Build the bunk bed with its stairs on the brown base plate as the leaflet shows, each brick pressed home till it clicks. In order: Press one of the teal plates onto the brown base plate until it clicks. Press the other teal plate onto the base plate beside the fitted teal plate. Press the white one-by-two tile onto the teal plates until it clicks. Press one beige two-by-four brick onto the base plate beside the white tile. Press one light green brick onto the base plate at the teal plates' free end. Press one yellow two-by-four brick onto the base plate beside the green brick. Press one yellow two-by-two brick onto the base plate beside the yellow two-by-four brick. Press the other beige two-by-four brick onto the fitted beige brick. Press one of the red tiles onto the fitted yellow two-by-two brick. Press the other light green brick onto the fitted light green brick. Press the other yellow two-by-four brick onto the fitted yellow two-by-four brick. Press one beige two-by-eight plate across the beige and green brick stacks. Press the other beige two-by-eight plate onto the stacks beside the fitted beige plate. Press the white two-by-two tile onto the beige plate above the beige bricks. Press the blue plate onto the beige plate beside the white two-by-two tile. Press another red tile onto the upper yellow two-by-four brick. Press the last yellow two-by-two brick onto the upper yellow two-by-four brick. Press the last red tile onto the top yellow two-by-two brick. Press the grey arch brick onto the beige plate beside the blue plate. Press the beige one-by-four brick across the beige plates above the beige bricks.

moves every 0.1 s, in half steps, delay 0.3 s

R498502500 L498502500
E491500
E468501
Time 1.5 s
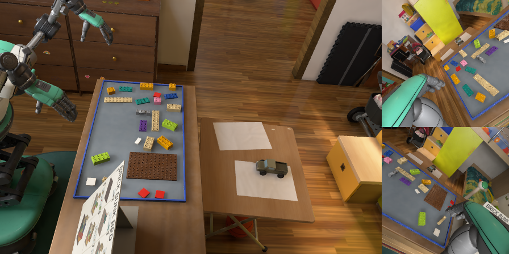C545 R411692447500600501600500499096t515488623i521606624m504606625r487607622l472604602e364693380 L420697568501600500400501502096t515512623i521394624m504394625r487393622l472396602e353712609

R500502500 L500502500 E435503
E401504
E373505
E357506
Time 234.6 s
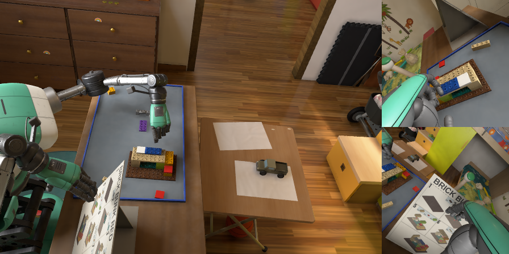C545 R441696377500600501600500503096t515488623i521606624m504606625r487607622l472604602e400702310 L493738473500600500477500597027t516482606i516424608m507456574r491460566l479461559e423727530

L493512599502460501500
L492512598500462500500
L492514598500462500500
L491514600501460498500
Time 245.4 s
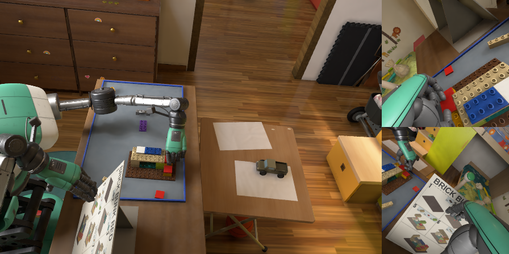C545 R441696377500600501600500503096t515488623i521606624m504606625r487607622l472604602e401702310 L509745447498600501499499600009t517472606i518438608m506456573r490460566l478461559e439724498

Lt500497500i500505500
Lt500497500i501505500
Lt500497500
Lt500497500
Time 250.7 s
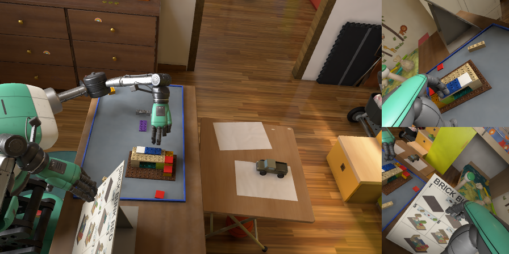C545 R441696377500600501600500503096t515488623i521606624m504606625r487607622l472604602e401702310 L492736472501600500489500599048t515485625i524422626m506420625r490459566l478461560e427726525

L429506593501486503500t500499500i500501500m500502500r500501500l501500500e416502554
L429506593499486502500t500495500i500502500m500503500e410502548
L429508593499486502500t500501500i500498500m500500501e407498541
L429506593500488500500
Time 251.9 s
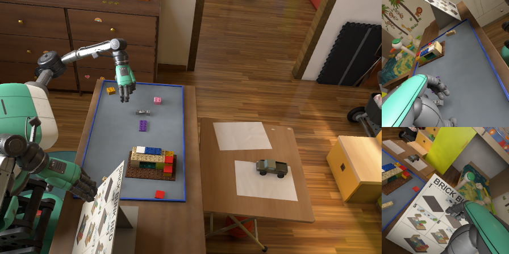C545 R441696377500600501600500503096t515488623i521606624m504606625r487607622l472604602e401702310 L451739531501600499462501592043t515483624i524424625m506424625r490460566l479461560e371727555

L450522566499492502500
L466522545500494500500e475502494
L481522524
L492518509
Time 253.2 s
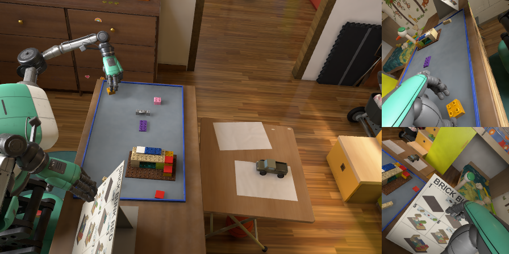C545 R441696377500600501600500503096t515488623i521606624m504606625r487607622l472604602e401702310 L435747555500600500452500587043t515483624i524424625m506424625r490460566l479461560e351724553

L500522500
L500514500
L500508500
hold
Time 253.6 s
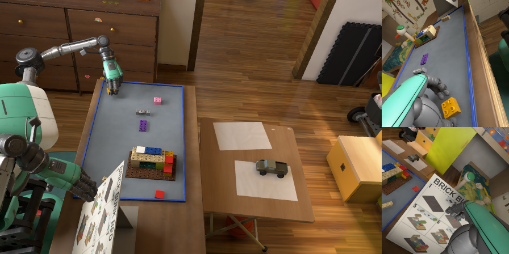C545 R441696377500600501600500503096t515488623i521606624m504606625r487607622l472604602e401702310 L435753555500600500451500587043t515483624i524424625m506424625r490460566l479461560e350724552

hold
Lt500497500i500502500m500503500
Lt500495500i500504500m500505500
Li500504500m500505500
Lt500496500i500504500m500505500
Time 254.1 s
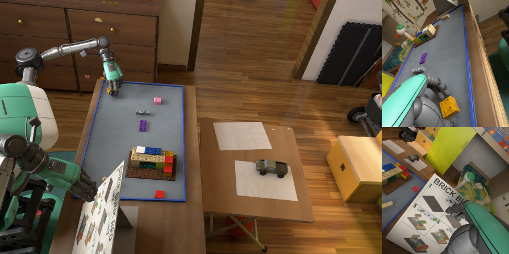C545 R441696377500600501600500503096t515488623i521606624m504606625r487607622l472604602e401702310 L436754555500600500451500587043t515482624i524424625m506424625r490460566l479461560e349724552

Lt500497500i500504500m500505500
Lt500497500i500504500m500505500
Lt500496500i500504500m500505500
Lt500501500i500504500m500500499
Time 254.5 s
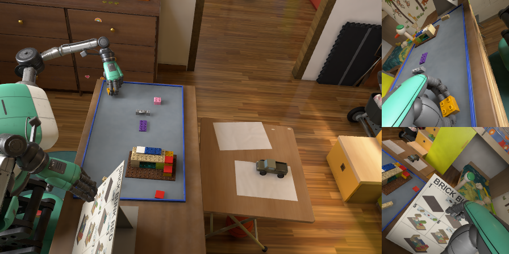C545 R441696377500600501600500503096t515488623i521606624m504606625r487607622l472604602e401702310 L436754555500600500451500587033t515478624i524429625m506430625r490460566l479461560e349724552

Lt500499500i500499500m500501499
Lt500493499i500501500m500504499r500500499l500500499
Lt501486497i499504499m500507498r500500497l500500497
Lt501483496i499508498m500509497
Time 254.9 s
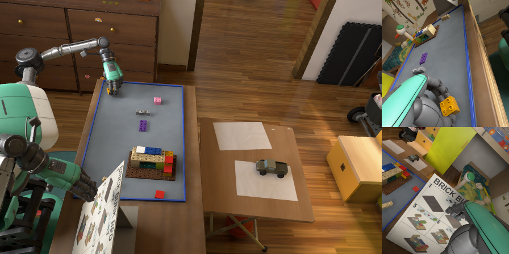C545 R441696377500600501600500503096t515488623i521606624m504606625r487607622l472604602e401702310 L436754555500600500451500587030t515478625i524433625m506433625r490460566l479461560e349724552

Lr500500497l501500497
L500498500i499508498m499509497r500500497l501500498
L500492500r500500497l500500498
L500484500t501484496r500500497l500500498
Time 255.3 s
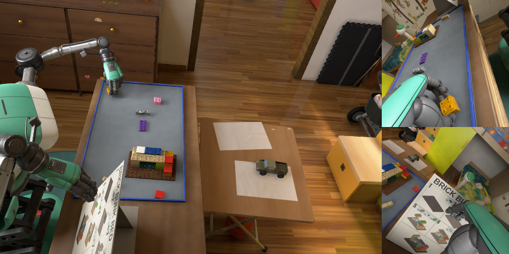C545 R441696377500600501600500503096t515488623i521606624m504606625r487607622l472604602e401702310 L436754555500600500451500587027t516475624i524433625m506434625r490460563l479461557e349724552

L498480499
L498486499r500499497l500499498
hold
hold
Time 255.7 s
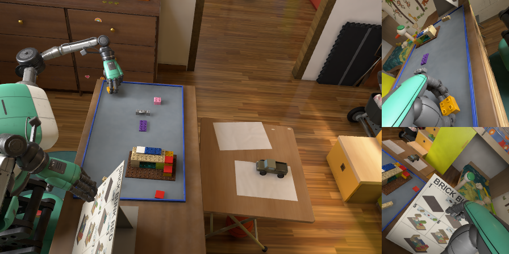C545 R441696377500600501600500503096t515488623i521606624m504606625r487607622l472604602e401702310 L436751555500600500451500587027t516475624i523433625m506434625r490460560l479460554e350724552

L500502500t500484496m500509497r499499498l500499498
L501500498
L509490489500502500500
L519480476500504500500r500498499
L536474456501508503500
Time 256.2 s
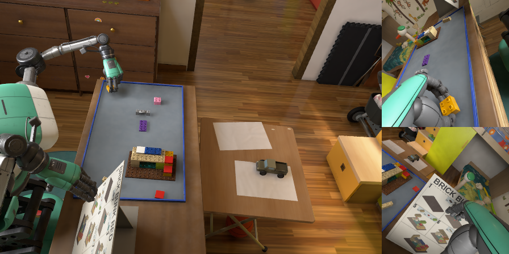C545 R441696377500600501600500503096t515488623i521606624m504606625r487607622l472604602e401702310 L436750555500600500451500587027t515475624i523433625m506434625r490459557l479459552e350724552

L551472435500512500500
L562476421500514500500
L567478417500514500500
L569480413500514500500
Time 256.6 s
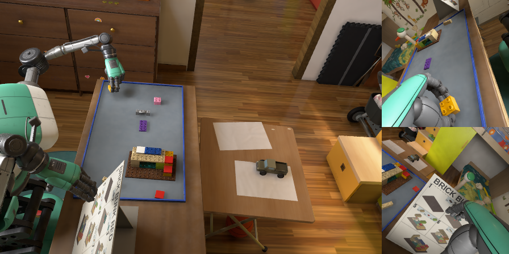C545 R440696377501600501600499503096t515488623i521606624m504606625r487607622l472604602e401702310 L439746550500600500453500588027t515475624i523433625m506434625r490457556l478459551e355724553

L572482413500514500500
L570484412500514500500e600510493
L569484413498516499500e601504484
L569484413498516499500e601498477
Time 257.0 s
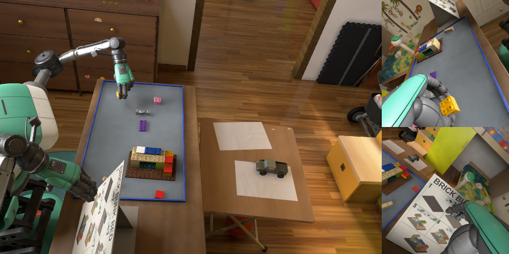C545 R441696377500600500600500503096t515488623i521606624m504606625r487607622l472604602e401702310 L452741532499600500463500593027t515475624i523433625m506434625r490457556l478459551e371727555

L571488414498514499500e601502468
L572490413500514500500e602500459
L572490413500514500500e597490452
L570492412501514498500
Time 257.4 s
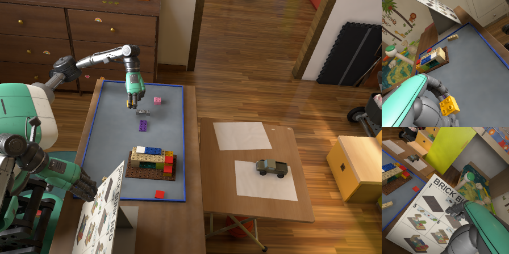C545 R441696377501600501600499503096t515488623i521606624m504606625r487607622l472604602e401702310 L466737513499600500473500596027t515475624i523433625m506434625r490457556l478459551e391729551

L570490412499516497500
L569494413498516499500
L571494414500514500500
L572496413501514498500
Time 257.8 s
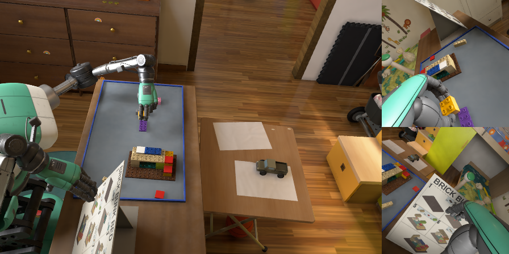C545 R441696377500600500600500503096t515488623i521606624m504606625r487607622l472604602e400702310 L479735497498600500482500598027t515475624i523433625m506434625r490457556l478459551e411728541

L572498413499516497500
L571502414499514497500
L568506420499514497500
L553514436501510498500
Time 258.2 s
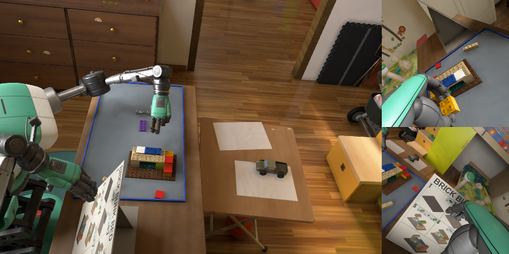C545 R441696377500600500600500503096t515488623i521606624m504606625r487607622l472604602e400702310 L494732475498600500494500600027t515475624i523433625m506434625r490457556l478459551e428724523

L536522456501508498500
L517526480
L506524494
L501516503
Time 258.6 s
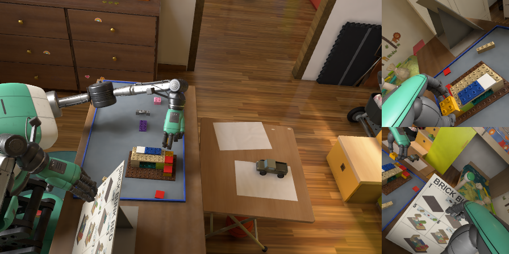C545 R441696377500600500600500503096t515488623i521606624m504606625r487607622l472604602e400702310 L506733460498600500503500600027t515475624i523433625m506434625r490457556l478459551e438718500

L499510502
hold
hold
hold
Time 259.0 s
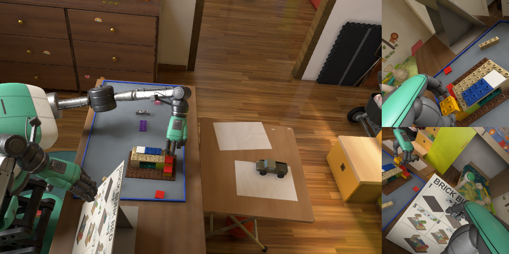C545 R441696377500600501600500503096t515488623i521606624m504606625r487607622l472604602e400702310 L509738455498600501506499600027t515475624i523433625m506434625r490457556l478459551e439719496

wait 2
L497510501498498499500
L496518502498496496500e495508532
L496520502
L497514501
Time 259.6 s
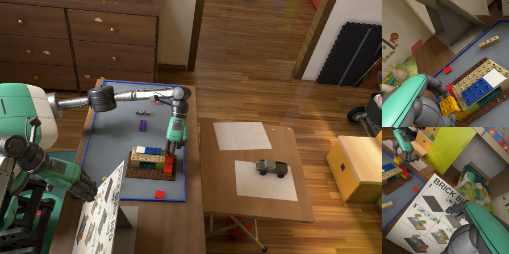C545 R441696377500600501600500503096t515488623i521606624m504606625r487607622l472604602e400702310 L509738455499600501506500600027t515475624i523433625m506434625r490457556l478459551e439719496

L496510495
L495508497
L495506497
hold
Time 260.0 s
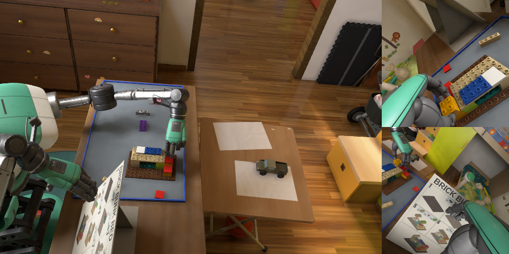C545 R441696377500600501600500503096t515488623i521606624m504606625r487607622l472604602e401702310 L509741456500600499504501600027t515475624i523433625m506434625r490457556l478459551e438722501

L500506500t501484496i500506499
hold
L501506503
hold
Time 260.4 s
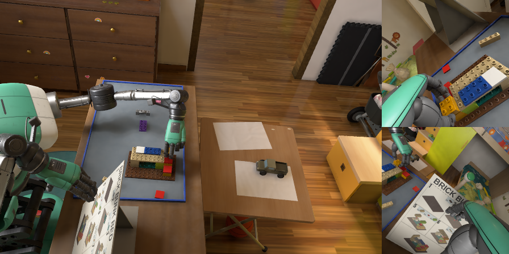C545 R441696377500600501600499503096t515488623i521606624m504606625r487607622l472604602e401702310 L508742455501600499504501600026t515476624i523434625m506434625r490457556l478459551e438723502

hold
L500504500t500492498i499503499m500505498
Lt499500500i500501500m500501500
Lt500501500i500499500m500499500
L499498502t500501500i500498500m500498500
L499480502t500502500i500497500m500497500
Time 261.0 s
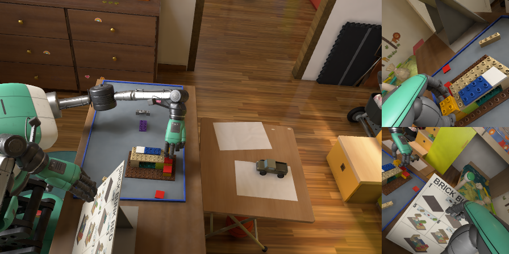C545 R440696376500600501600500503096t515488623i521606624m504606625r487607622l472604602e400702310 L508742455500600499504501600027t515476624i524433625m506434625r490457556l478459551e438722502

L501460503501500498500t500502500i500497500m500497500
L500464512504498490500t500504500i500495500m500494500r500502504l500500502
L498486522508498479500t500502500l500501503
L500502531510496476500m500497500r500502507l501502506
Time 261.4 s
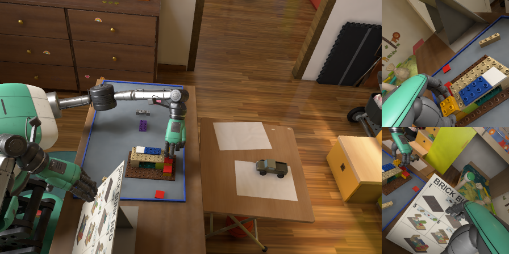C545 R441696377500600501600500503096t515488623i521606624m504606625r487607622l472604602e401702310 L508740455500600499504501600031t515478624i524431625m506432625r490457556l478459551e438722501

L500504531510496476500r500500504
L498510518507498485500r500500504l500500503
L499520506l500500502
L499528502r500500502l500500502
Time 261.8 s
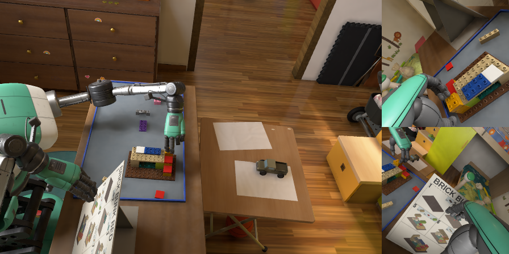C545 R441696377500600501600500503096t515488623i521606624m504606625r487607622l472604602e401702310 L509736459512599504502496600039t515481624i524426625m506426626r490459560l478460554e436721507

L498532503500500500500
L499538506r500501501
L500542507r500501501
L503542507
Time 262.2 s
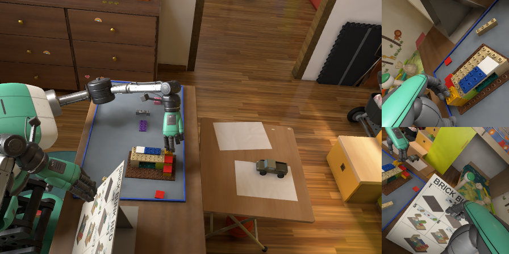C545 R440696376501600501600499503096t515488623i521606624m504606625r487607622l472604602e400702310 L510737462519598506501494600039t515481624i524427625m506426626r490459564l478461558e434723512

L503538507i502497502
L502518504i503496502m501500500
L503498502i503495503e506476487
L504486500i503495502
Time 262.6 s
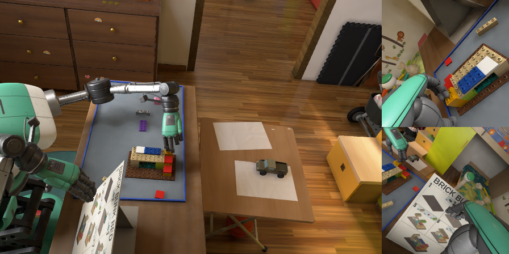C545 R440696376501600501600499503096t515488623i521606624m504606625r487607622l472604602e400702310 L509738461520598503500497600038t515481624i522429624m506427625r490460566l478460559e433725514

L501480498i503496501
L498482499i501499500
Li499502499
hold
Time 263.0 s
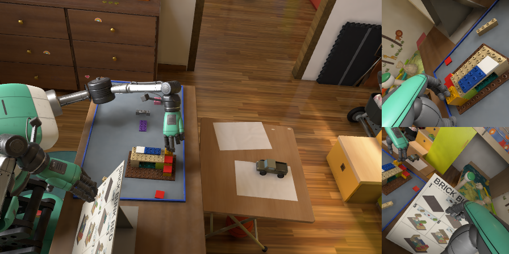C545 R441697377500600501600500503096t515488623i521606624m504606625r487607622l472604602e401702310 L510737462518598505500495600039t515481624i524427626m506427625r490460566l478460559e434722512

hold
hold
hold
L498496499
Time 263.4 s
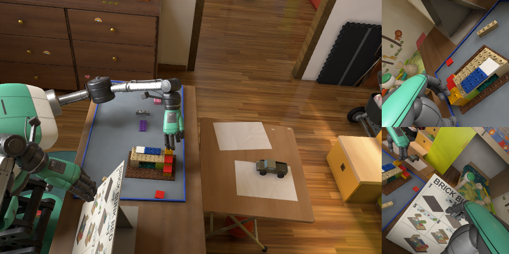C545 R440696377501600501600499503096t515488623i521606624m504606625r487607622l472604602e401702310 L510734462519598506501494600039t515481624i524426626m507427625r490460566l478460559e434721511

L498492499
L500492500
hold
hold
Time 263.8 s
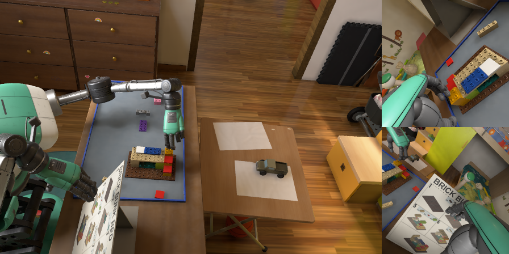C545 R441696377501600501600499503096t515488623i521606624m504606625r487607622l472604602e401702310 L510734462519598506501494600039t515481624i524426626m507427625r490460566l478460559e434721511

hold
Li500499500
Lt500507501i498491501m499510495
Lt500518501i496479501m498522479
Lt500525500i494477500m499527461
Lt500524497i494480497m501518458
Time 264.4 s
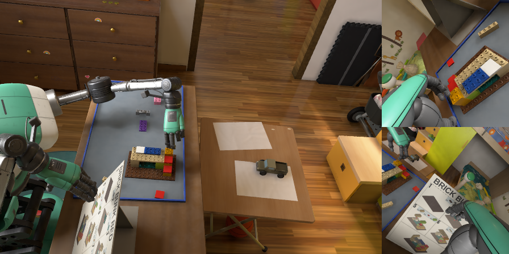C545 R441696377500600501600500503096t515488623i521606624m504606625r487607622l472604602e401702310 L510733462519598506501494600040t515481625i524425626m506427625r490460566l478460559e434720510

Lt500515497i495488497
hold
Lm500500496
hold
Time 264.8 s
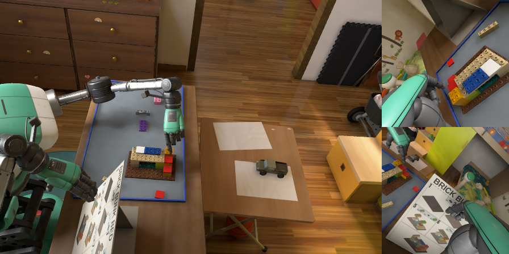C545 R441696377500600501600500503096t515488623i521606624m504606625r487607622l472604602e401702310 L510733462519598506501494600066t515508624i517398625m506456581r490460566l478460559e434720510

Lm500500499
L498502499t500495502i500506502
L499500495500496500500t500488502i500512502
L497498489500490500500t500485501i500516500
L496498479499482502500i500512496
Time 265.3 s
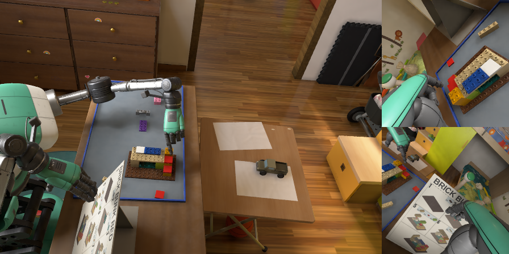C545 R441696377500600501600500503096t515488623i521606624m504606625r487607622l472604602e401702310 L510733462519598506501494600072t515512623i515394624m506456574r490460566l478460559e434720510

L495502469498474503500i500510489
L498506461497466505500i501511483
L497508458497462505500t500500497i501509487
L496508457497462505500t500495493i500503493
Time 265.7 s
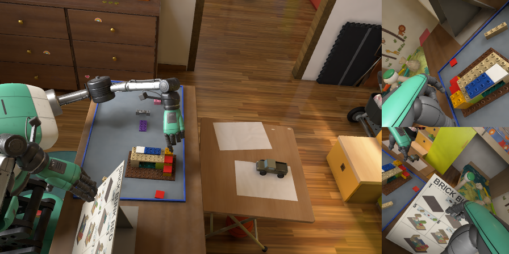C545 R441696377500600501600500503096t515488623i521606624m504606625r487607622l472604602e401702310 L509732459517598507492494599047t515496627i515413623m506457574r490460566l478460559e434720511

L496508457496462502500t501489485i500502499
L497510458496462502500t501489484i500501500e498488499
L497512458496462502500t500493494i500502500
L495512459496462502500t499497503i501507498m500500498r500500499l500500499
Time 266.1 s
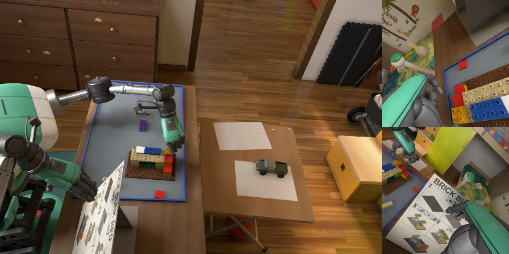C545 R441696377500600501600500503096t515488623i521606624m504606625r487607622l472604602e401702310 L508733450511599509466495594037t516492621i516423607m506457574r490460566l478460559e434721511

L496516457495462504500t499502500i500499500m501500500r500500501l500500501
L497514458495462504500t500500495i500498500m500500501r500500501
L496514457495462501500
L495516459495462501500t500501500i500501500
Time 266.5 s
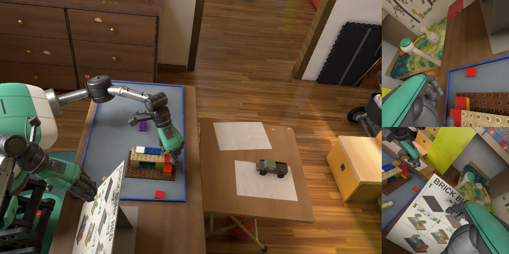C545 R441696377500600501600499503096t515488623i521606624m504606625r487607622l472604602e400702310 L507736442507599509442496581026t516483612i517428607m506456573r490460565l478460559e434720511

L495518459495462501500t500501500i500499500
L497520458495462501500t500499499e507484476
L496520460495462501500i500499500
L495522459496462500500
